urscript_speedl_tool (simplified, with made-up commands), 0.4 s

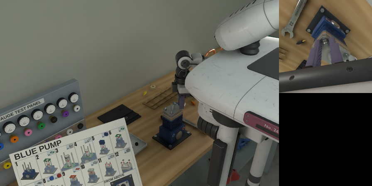R 164 746 1049, -1 100 -1, 6 -1 -100, 18. Base. Camera 1751, -2 54 84, 100 3 0

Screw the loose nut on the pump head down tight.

speedl(in_tool([0.000, 0.000, 0.000, 0.00, 0.00, -2.17]), a=5)
rq_move(213)
set_base([0.000, 0.000, 0.000])
